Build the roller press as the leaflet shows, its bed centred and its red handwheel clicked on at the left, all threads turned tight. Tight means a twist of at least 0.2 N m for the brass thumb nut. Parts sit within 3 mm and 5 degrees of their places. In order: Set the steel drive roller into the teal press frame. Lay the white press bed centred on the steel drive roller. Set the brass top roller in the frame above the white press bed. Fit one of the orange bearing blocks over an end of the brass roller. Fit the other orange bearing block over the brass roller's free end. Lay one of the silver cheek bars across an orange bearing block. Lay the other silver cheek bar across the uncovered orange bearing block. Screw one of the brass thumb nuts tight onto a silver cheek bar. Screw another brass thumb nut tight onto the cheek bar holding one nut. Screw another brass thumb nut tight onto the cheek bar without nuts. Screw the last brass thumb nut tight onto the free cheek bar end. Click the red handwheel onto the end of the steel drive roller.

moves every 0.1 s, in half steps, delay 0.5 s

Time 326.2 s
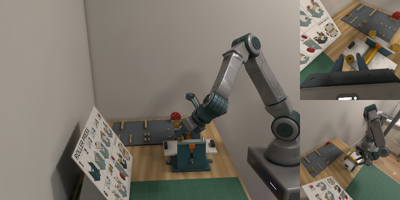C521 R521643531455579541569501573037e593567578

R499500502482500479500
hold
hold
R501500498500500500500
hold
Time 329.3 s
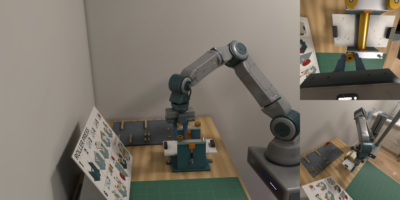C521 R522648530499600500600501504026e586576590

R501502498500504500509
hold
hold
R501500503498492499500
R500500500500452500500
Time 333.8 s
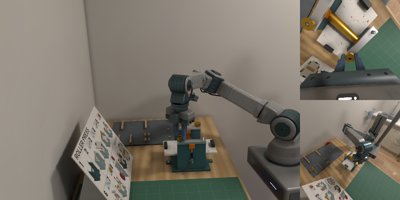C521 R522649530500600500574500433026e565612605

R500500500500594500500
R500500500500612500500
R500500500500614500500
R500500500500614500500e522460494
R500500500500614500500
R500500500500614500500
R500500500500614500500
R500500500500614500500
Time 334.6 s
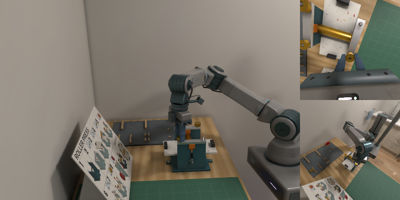C521 R522649530500600500520500402026e570603604

R500500500500614500500e526460482
R501500498500614500500
R501500498500614500500
R501502498500614500500
R501502498500614500500
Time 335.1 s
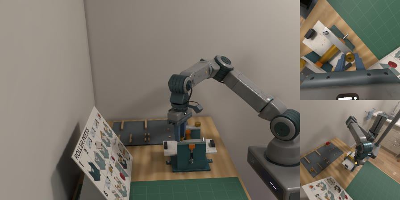C521 R522649530500600500425500434026e576591600

R501502498500614500500
R501502498500608500500
R501502498500582500500
R501502498500554500500
R501502498500540500500
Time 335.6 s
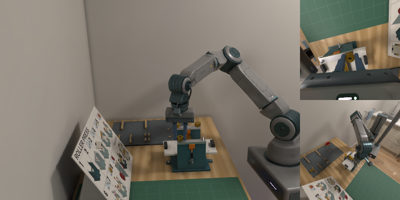C521 R522649530500600500405500533026e584580593

R501502498500538500500
R501502498500538500500
R501502498500536500500e504494493
R501502498500536500500
R501502498500536500500
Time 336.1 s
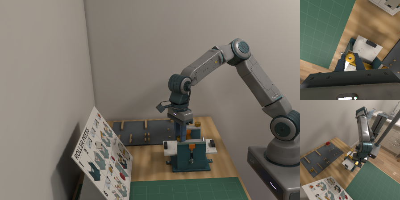C521 R522648530500600500451500587026e588573587

R501502498500536500500
R501502498500536500500
R501502498500538500500
R501502498500542500500
R501502498500568500500e504496489
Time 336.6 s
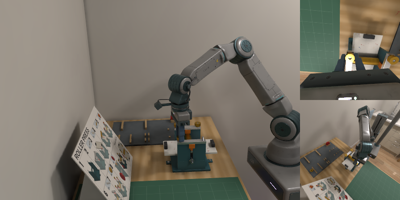C521 R522648530499600500487500599026e591570583

R501502498500596500500e501498494
R501502498500610500500e500498496
R501502498500612500500e498500499
R501502498500614500500e498500499
R501502498500614500500e499500497
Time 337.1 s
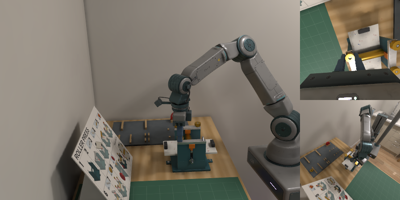C521 R522648530499600500520500598026e592568580

R501502498500614500500e500498496
R501504498500614500500
R501504498498614499500
R501504498498606499500
R501504498500568500500
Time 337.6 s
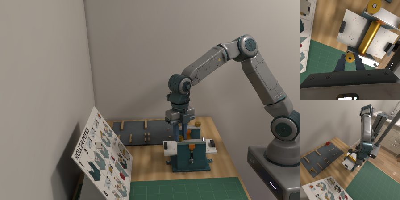C521 R522648530499600500592501539026e593568579

R501504498501526498510
R501504498501504498509
hold
hold
R500498500500492500500e499504511
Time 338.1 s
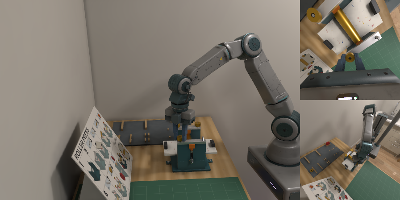C521 R522648530499600500577501436026e596564572

R500498500500454500500
R499500502498412499500
R499500502498392499500
R500500500499388502500e483520539
R500500500499388502500
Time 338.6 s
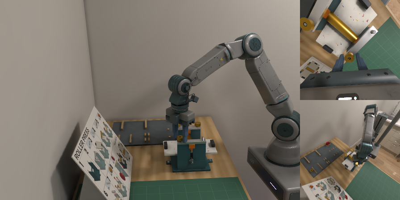C521 R522649530500600500574501433035e595565573

R500500500500388500500
R500500500500388500500
R500500500500388500500e475532541
R502500501500388500500
R499500502500388500500
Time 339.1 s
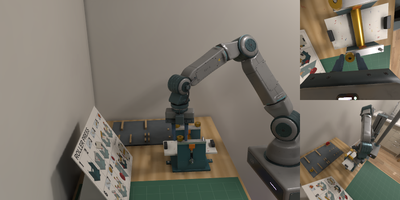C521 R522649530499600500599501510035e591570582

R500500500499388502500e473542537
R500500500499390502500
R499500502500390500500
R500498500500388500500
R500500500500388500500e469548527
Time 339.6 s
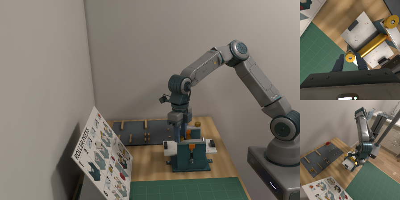C521 R522649530500600500542500591035e585578592

R500500500500388500500
R500500500500388500500
R500500500502388501500e473546517
R500500500502388501500
R500502500500390500500
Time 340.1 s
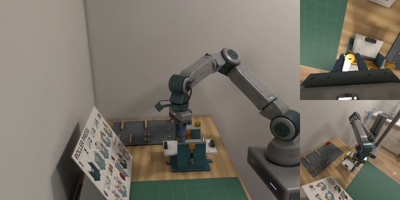C521 R522649530499600500444500583035e578590600

R500500500500390500500
R499500502500388500500e477544505
R500500500500388500500e487524502
R500502500500388500500e496508500
R503498499502388501500e503494499
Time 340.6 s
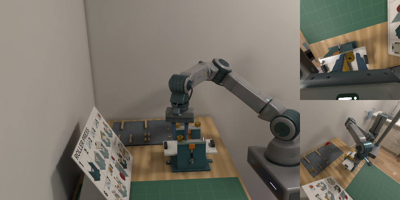C521 R522649530499600500400499505035e572599603

R500500500502388501500e498502499
R500500500500388500500e500500500
R500500500500396500500
R500500500500434500500
R500502500500474500500
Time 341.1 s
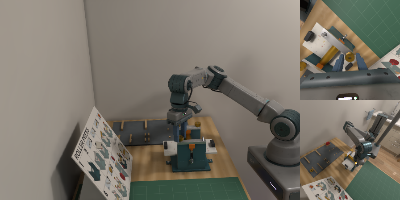C521 R522649530499600499443499418035e568607605

hold
hold
R500498500500502500480
hold
hold
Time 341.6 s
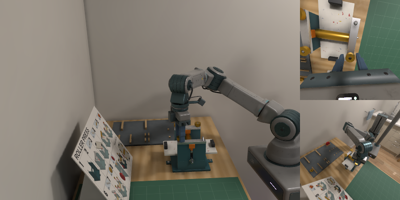C521 R522649530500600499530500405035e567609605

hold
hold
hold
hold
hold
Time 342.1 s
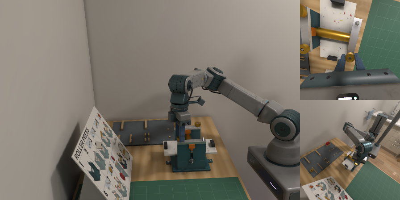C521 R522649530500600499531500405026e567609605

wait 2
R499498502500546500500
R500498500500590500500
R500498500500610500500
R500498500501612498500
R500498500501612498500e522458489
R500498500500612500500
R500498500500612500500
R500498500500612500500
R500498500500612500500
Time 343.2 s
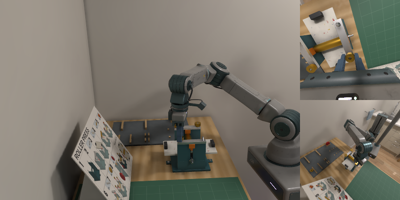C521 R522649530499600500469500405026e570602604

R500500500500612500500e526460478
R500500500500612500500
R500500500500612500500
R501500498500612500500
R501500498500606500500
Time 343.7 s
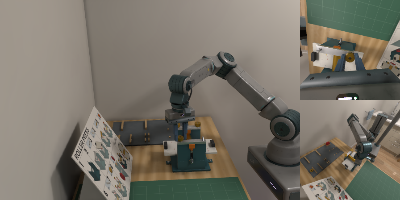C521 R522649530500600500401500488026e578588599

R501500498500582500500
R501500498500554500500
R501500498498540499500
R501500498500536500500
R501500498500536500500
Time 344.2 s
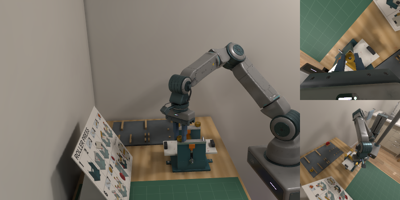C521 R522649530499600500437499578026e586577591

R501500498498542499500
R501500498500566500500e511486481
R501500498500594500500
R501502498498608499500
R501502498500612500500e513484473
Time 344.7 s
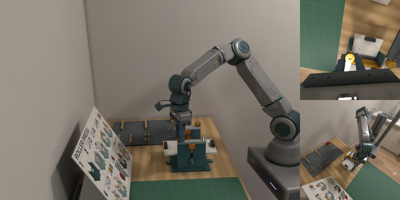C521 R522649530499600500471500596026e588573587

R501502498500612500500e505494487
R501502498498612499500e500498496
R501502498498612499500e498500499
R501502498498612499500e499502502
R501502498500612500500e500498496
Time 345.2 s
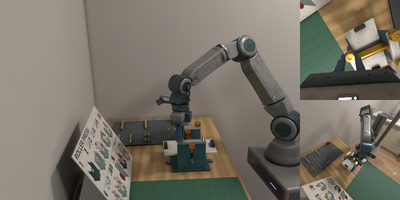C521 R522649530499600500545500589026e592569580

R501502498500612500500
R501502498498612499500
R501502498498604499500
R501502498500566500500
R501502498500524500510
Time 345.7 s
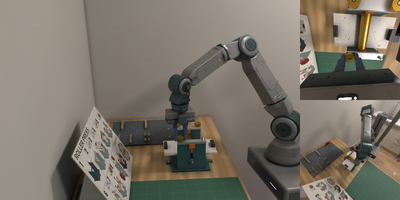C521 R522649530499600500600501507026e593568578

R501502498498504499509
hold
hold
R499500502500492500500
R500500500500454500500e492510518
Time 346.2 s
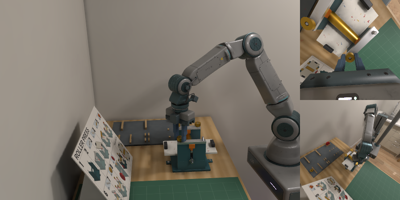C521 R522649530499600500574501433026e596564572

R500500500500412500500
R499498502500392500500
R500498500502388501500
R500500500500388500500e481522540
R502500501500388500500
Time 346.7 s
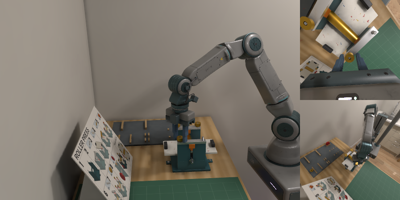C521 R522649530500600499582500443035e595565573

R499500502499388502500
R500500500499388502500e476532544
R500500500500388500500
R499500502500388500500
R500500500500388500500
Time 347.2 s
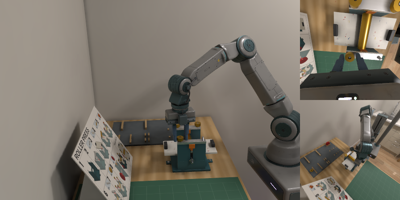C521 R522649530500600500592500540035e590570583

R500500500500390500500e471544536
R500500500500390500500
R500500500500388500500
R500500500500388500500
R500500500500388500500e470548525
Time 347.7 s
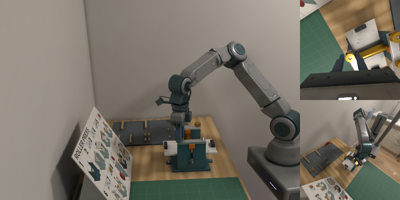C521 R522649530500600500523500597035e585577591

R500500500500388500500
R500500500500388500500
R500500500500388500500
R500500500500388500500e474548513
R500500500500388500500
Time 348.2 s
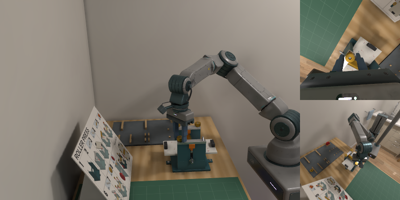C521 R522649530500600500422500563035e576591601

R500500500500390500500
R500500500500390500500e487524502
R500500500500388500500e493514501
R500500500500388500500e502498501
R500500500500388500500
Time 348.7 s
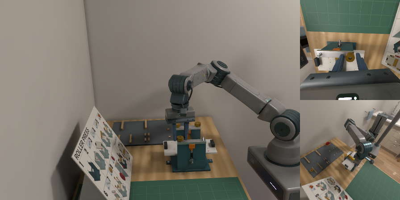C521 R522649530500600500403500475035e571601604

R500500500502388501500e500500500
R500500500500396500500e500500500
R502498501500434500500
R500500500500474500500
hold
